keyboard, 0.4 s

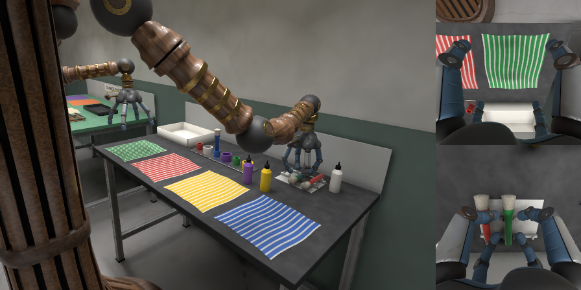R 365 470 1040, 0 100 0, 4 0 100, 60, tips 0 -40 179, 40 0 179, 0 40 179, -39 0 179. L -450 360 1361, 0 100 0, -100 0 1, 195, tips 0 110 179, 110 0 179, 0 -110 179, -110 0 179. Base. Camera 529, 1 33 94, 100 -2 0

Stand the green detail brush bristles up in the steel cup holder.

R> f20
